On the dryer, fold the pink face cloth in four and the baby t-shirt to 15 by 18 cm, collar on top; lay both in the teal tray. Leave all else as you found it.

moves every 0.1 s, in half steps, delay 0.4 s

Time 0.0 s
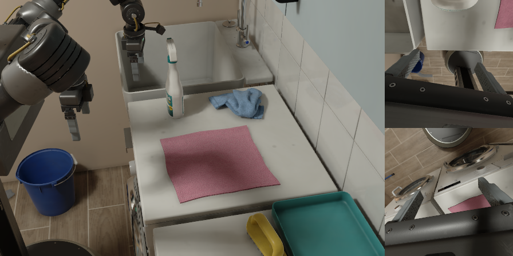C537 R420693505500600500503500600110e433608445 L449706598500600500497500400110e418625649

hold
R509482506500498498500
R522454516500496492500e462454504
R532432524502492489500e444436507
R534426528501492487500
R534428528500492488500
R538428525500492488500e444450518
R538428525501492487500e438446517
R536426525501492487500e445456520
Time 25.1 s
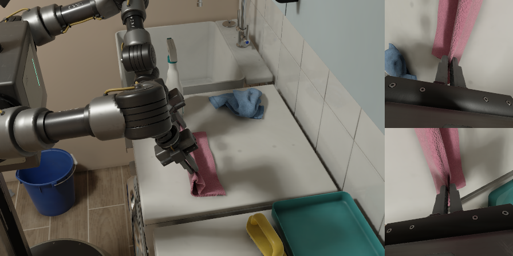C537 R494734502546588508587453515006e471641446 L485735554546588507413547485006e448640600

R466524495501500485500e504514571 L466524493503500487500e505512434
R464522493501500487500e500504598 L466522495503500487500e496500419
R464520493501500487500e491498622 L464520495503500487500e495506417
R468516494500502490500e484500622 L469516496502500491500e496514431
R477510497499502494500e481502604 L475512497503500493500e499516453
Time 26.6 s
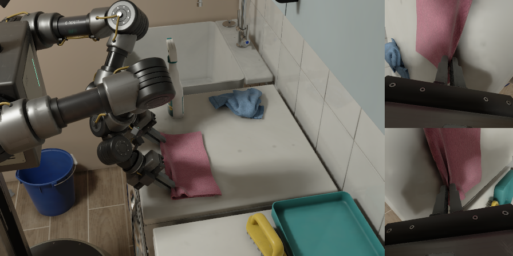C537 R478746499566574511573433513006e471648485 L469747552566574512427567488006e449647570

R471476496e468478572 L468472494e484466460
R479482498 L474480495e485470466
L489492498
hold
hold
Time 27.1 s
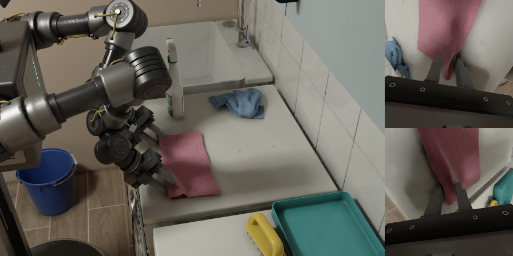C537 R476744499566574512573433513027e468643492 L467743551566574512427567487026e448644569

hold
hold
R498498500 L496498499
hold
hold
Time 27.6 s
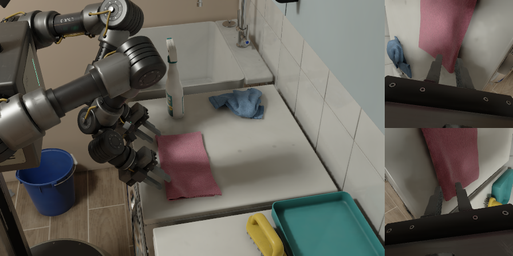C537 R474742498566574512573433513027e465642499 L464741551566574512427567487026e446641565

hold
R502486500500504508500 L498494500498500502500
R504472501501508516504 L500486502499500506500
R511458504503512524500 L503478504500500508500
R512454508504512530506 L503476504498500511503
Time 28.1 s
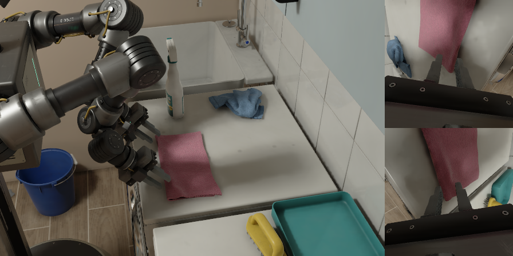C537 R473741498566574512573433513027e465642499 L463741551566574512427567487026e446641564

R511454512505512532500 L502474508496500511500
R507460515505514532500 L500474508496500511500
R509470514507518525500 L500474508499500513500
R511478514511522516505 L500476508499500513500
R513486514514526509500e493488485 L502478508498500511500
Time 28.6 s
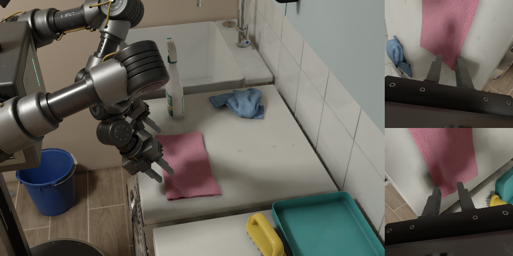C537 R475734499555583508583444506033e468630470 L464737551562578511423563486026e446636572

R513488516515530505503 L500478508498500511500
R514488518515532503500 L498478511497500513503
R512490518513532501503 L498478511497500513500
R514490518513532501500 L498480511498500511500
R514492518513532501500 L498482509498500511500
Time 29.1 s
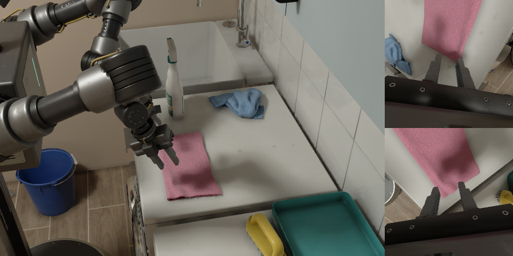C537 R478727502540591507591461487038e466623454 L464731553553584509417554485029e445629585

R514492518515530501500 L498484509498500511500
R512492520515530501505 L498484511499500513503
R513492522515532503500 L496484511499500513500
R513492524515532503503 L494484511496500511503
R511494524513530501500 L492486512496500511500
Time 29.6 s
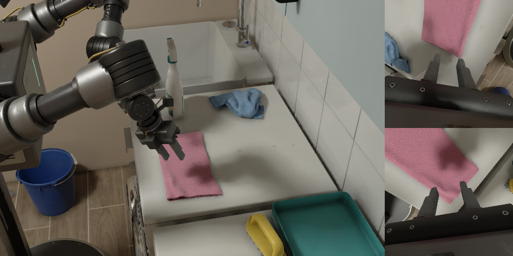C537 R482725507540591507584467457044e465622457 L463725556544589508412545484032e442625596

R511494524513530501503e499496523 L492486512498500511500
R512494526515532501500e498496521 L493486514498500511500
R512494526515532501500e500500518 L491488514499500513505
R510496527515530503500e500504520 L489488515499500513500
R510496529515530503505 L487488515498500511500
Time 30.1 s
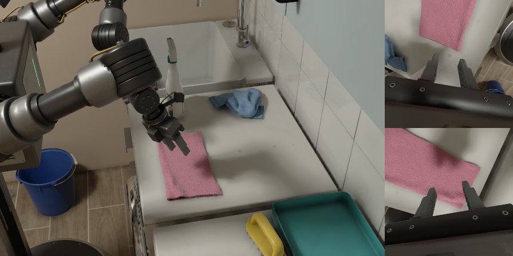C537 R485723512540591507568475431052e465622460 L462721559535594506408535484038e440622605

R510498529513532501500 L487488515498500511500
R508498529513532501503 L485490515499500513505e486490523
R506498531515530501500 L485490517499500513500
R506498531515530501500 L485492517498500511500
R507500525511524502500 L488492513498500509500
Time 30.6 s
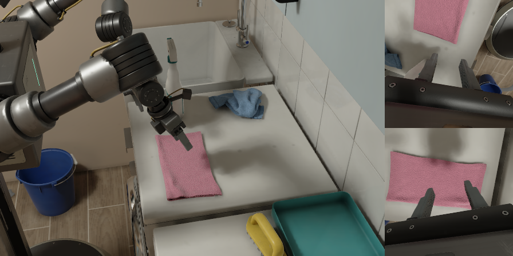C537 R488722519541591508546487412060e465622465 L460718562525597504405525483043e437620612

R506500517509518502500 L490496510497500507500
R502500510504510501500 L495498505499500504500
hold
hold
R500498500
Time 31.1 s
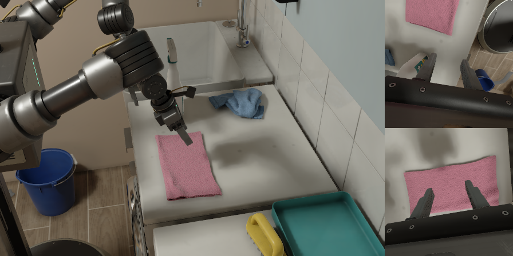C537 R490721527541591507522498402063e466625472 L456716566516599502403516483048e434619618

hold
hold
hold
R502500500 L502500502
hold
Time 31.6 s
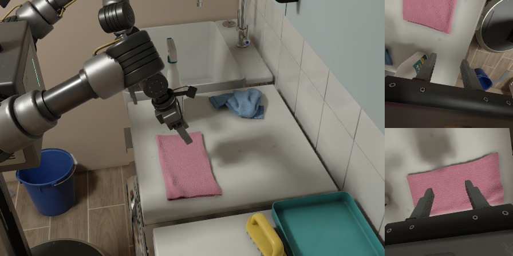C537 R490721528541591507517500401063e466625473 L455715567514599502402514483048e434619619

hold
hold
R498514500
R498530498
R495546497
R497554496
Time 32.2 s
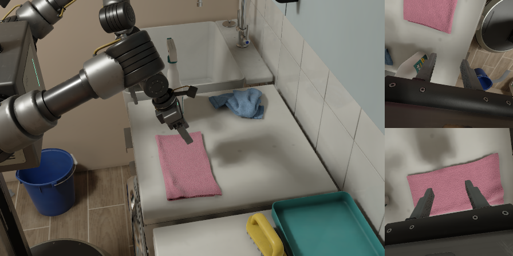C537 R491721528541591507517500401063e466625473 L456716567514599502402514483048e434619619

R495558497
R496556499502500498500e511538514
R496558499
R494556499
R495546497
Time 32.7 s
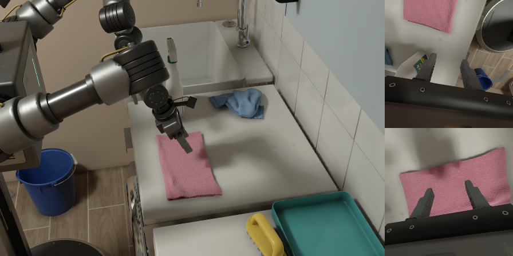C537 R490731528541591507517500401063e468631474 L456716567514599502402514483048e434619619

R498534498
hold
R498504500
hold
hold
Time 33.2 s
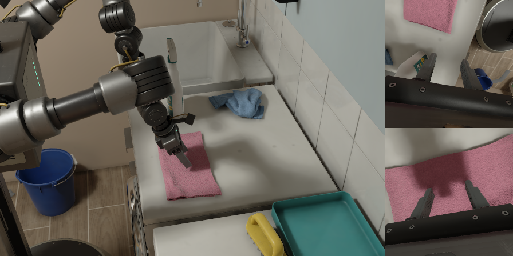C537 R489745527542591507517500401063e471642477 L456716567514599502402514483048e434619619

R500502500
hold
R500504500
R500506500
R500506498500500500492
R500504498
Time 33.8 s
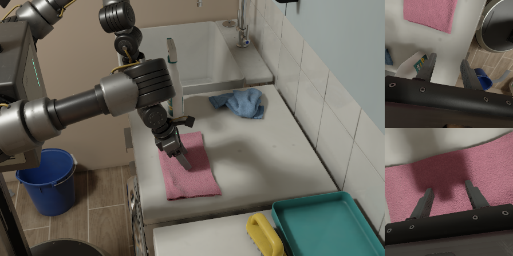C537 R489746528542591507517500402063e472644477 L456716567514599502402514483048e434619619

R500504500
R500506500500500500490
R500506500
R500506500
R500504500500500500490
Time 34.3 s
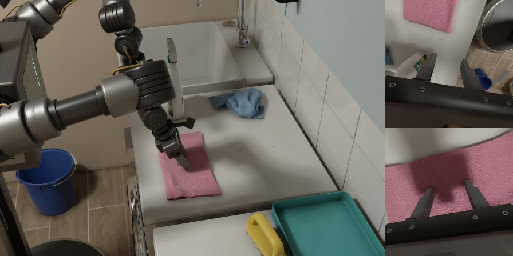C537 R489747527542591508517500402063e472645477 L456716567514599502402514483048e434619619

R500504500500500500490
hold
R500506500
R500506500500500500490
R500506500500500502490 L500500500
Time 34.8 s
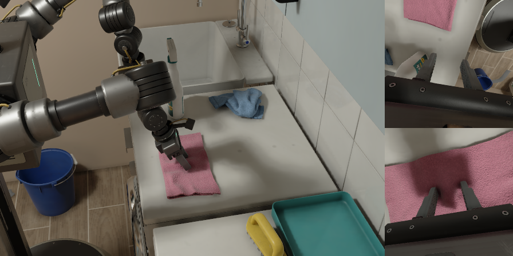C537 R489748527542590508517500401043e472645477 L456715567514599502402514483048e434619619

R500506500500500502490
hold
R500506500500500500492
hold
hold
hold
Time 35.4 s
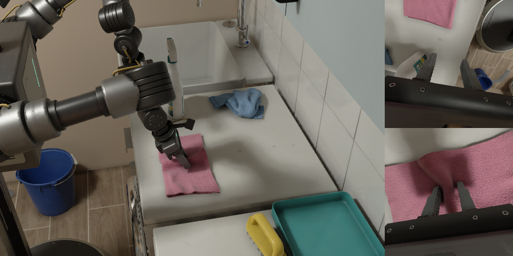C537 R489748528542590508517501401034e472645477 L455716567514599502402514483048e434619619

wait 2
R502506498500500500490
R502506498500500500490
R500506500498500502492
hold
R500506500500500500494
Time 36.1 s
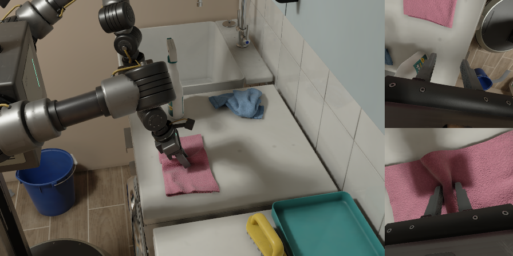C537 R489748528542590508517500401020e472646477 L455715567514599502402514483048e434619619

R500506500500500500494
R500506500500500500495
R500506500500500502495
R500506500500500502495
hold
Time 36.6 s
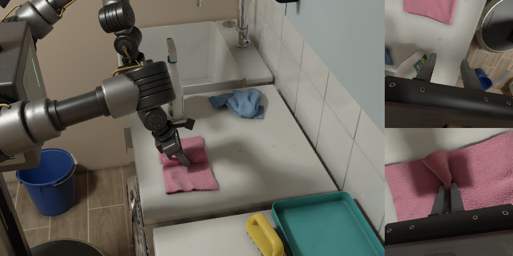C537 R489748527542590508517500401010e472645478 L456715567514599502402514483048e434619619

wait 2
R500488500
R500476500
R502460500
R500448500
R500440500
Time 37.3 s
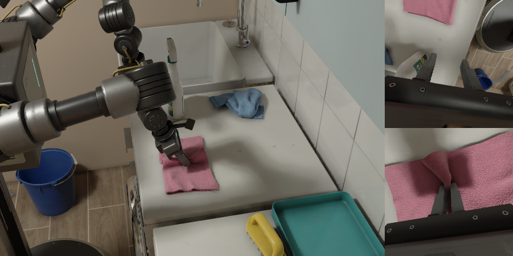C537 R489748527542591508517500401009e472646477 L455715567514599502402514483048e434619619

R498442500
R500440500
R500442498e482452493
R500442500
R500442500
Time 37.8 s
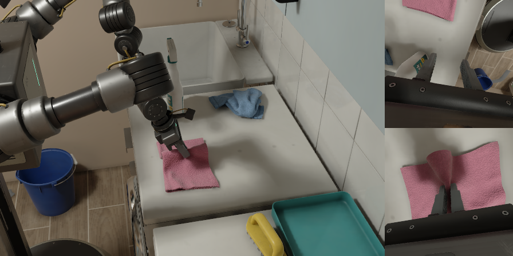C537 R489738527542591508517501401009e470638475 L456715567514599502402514483048e434619619

R500442500498500500500
R500442500
R500454500
R500466500
R500482500
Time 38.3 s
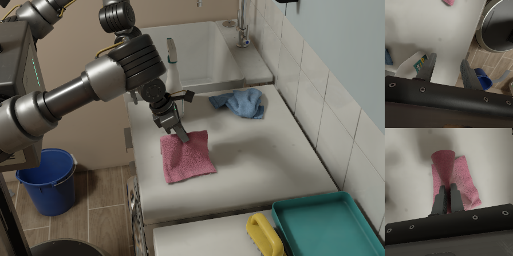C537 R489723527542591508517501401009e466626472 L456716567514599502402514483048e434619619

hold
hold
hold
hold
hold
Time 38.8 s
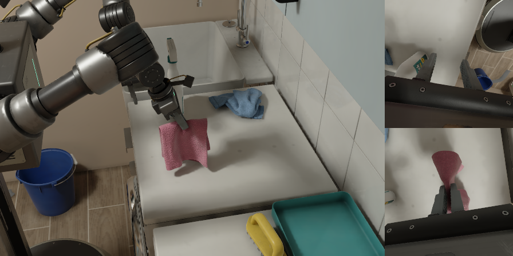C537 R489712527541591507517500401009e463619470 L456716567514599502402514483048e434619619

hold
hold
hold
hold
hold
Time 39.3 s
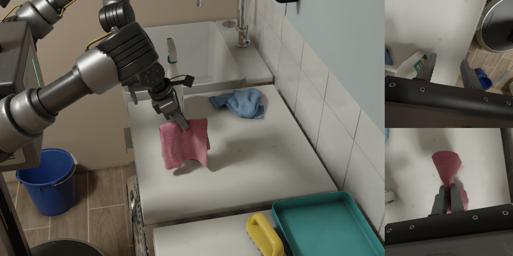C537 R489712527541591507517500401009e463619470 L456716567514599502402514483048e434619619

hold
hold
hold
hold
hold
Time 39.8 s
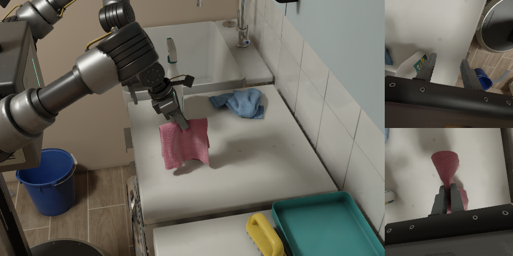C537 R489712527541591507517500401009e463619470 L456716567514599502402514483048e434619619

hold
hold
hold
hold
hold
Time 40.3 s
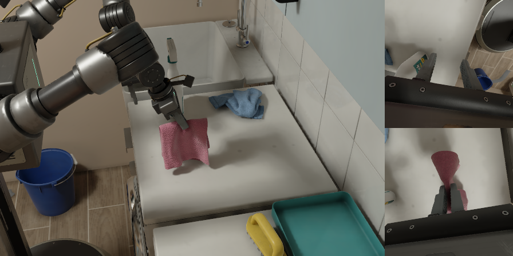C537 R489712527541591507517500401009e463619470 L456716567514599502402514483048e434619619

hold
hold
hold
hold
hold
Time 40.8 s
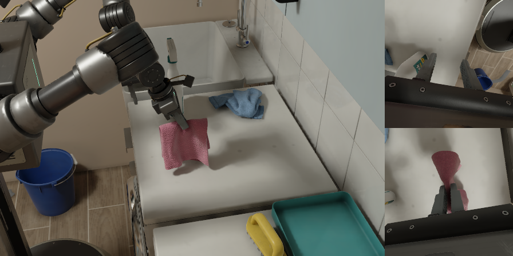C537 R489712527541591507517500401009e463619470 L456716567514599502402514483048e434619619

hold
hold
R500508492502500500500
R503516483506500501500
R505522474508498500500
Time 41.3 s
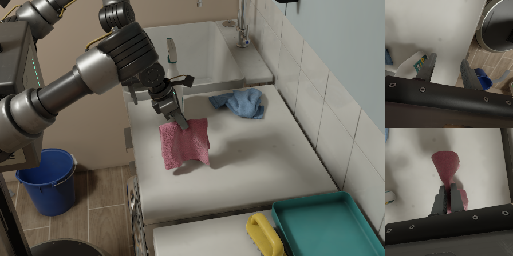C537 R489712527541591507517500401009e463619470 L456716567514599502402514483048e434619619

R504526471511498502500
R504530469511500502500
R504530471513500501500
R506530470513500501500e509528445
R506528470513500501500
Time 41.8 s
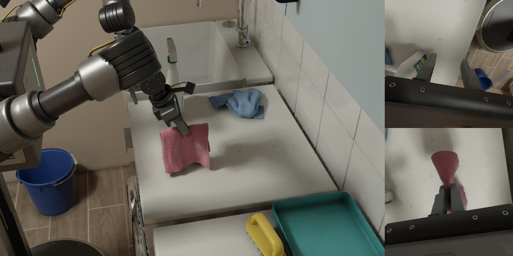C537 R489715524541590511518504402009e465621465 L456716567514599502402514483048e434619619

R504530471513500503500
R506530470513500503500
R506530468511500502500
R506530470513500501500
R504530471513500501500
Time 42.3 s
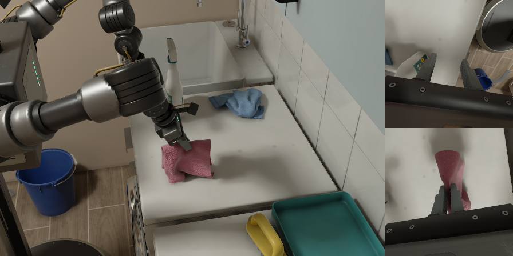C537 R491723516540589520517515403009e468629451 L456716567514599502402514483048e434619619

R506528470513500501500
R506528470513500501500
R506528470513500503500
R506528468513500503500
R506528468513500501500
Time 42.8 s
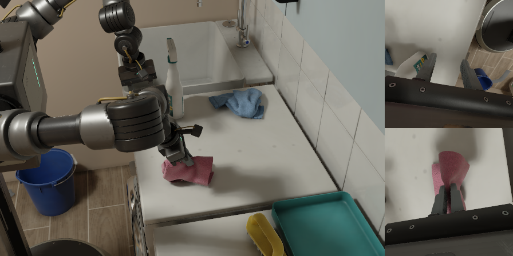C537 R492731508538588529517525405009e468639435 L456716567514599502402514483048e434619619

R506528468513500501500
R506524468513500501500
R505524466513500501500e473530446
R505522466511500502500
R505518473508498500500
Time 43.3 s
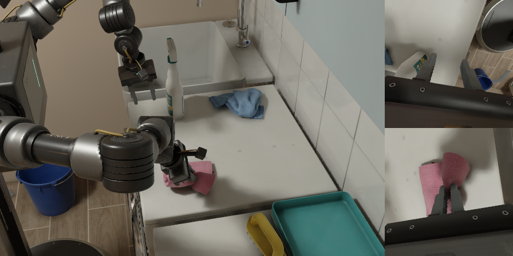C537 R494739500536585539516535408009e465651419 L456716567514599502402514483048e434619619

R504512479506500501500
R501506487
R501502496
hold
hold
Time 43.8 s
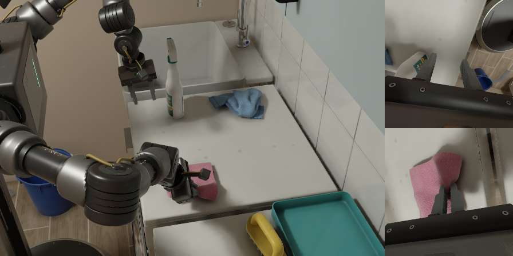C537 R495745492535582546516543411009e458658406 L456716567514599502402514483048e434619619

hold
R497484507496500499500
R497468515489500498500
R496452521483500497500
R497444523479500498500
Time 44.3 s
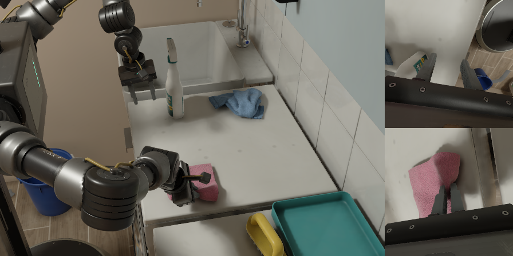C537 R495745491535581546516544411009e457660404 L456716567514599502402514483048e434619619

R498440521479500498500
R501440516479500498500
R502440512479500496500e509422565
R508438509479500496500
R516436509481500498500
